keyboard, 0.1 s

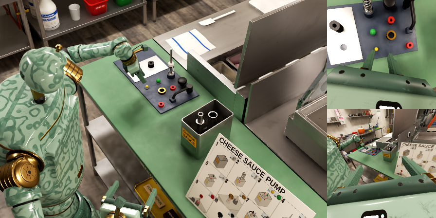R -93 1099 734, 32 19 93, 95 -11 -31, 110. L -104 1358 1519, 42 91 7, 19 -1 -98, 36. Base. Camera 1450, 0 72 70, 100 1 0

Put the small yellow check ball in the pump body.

L> a4 f2 w6 q1
